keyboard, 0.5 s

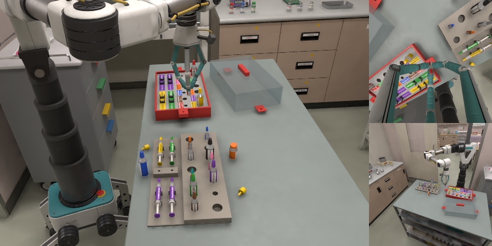R -6 483 909, -1 100 0, -88 0 -47, 7, tips 0 -9 199, 9 5 199, -8 5 199. Base. Camera 629, -2 57 82, 100 4 0

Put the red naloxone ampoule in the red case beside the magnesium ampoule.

> a9 f57 w47 q2 x7
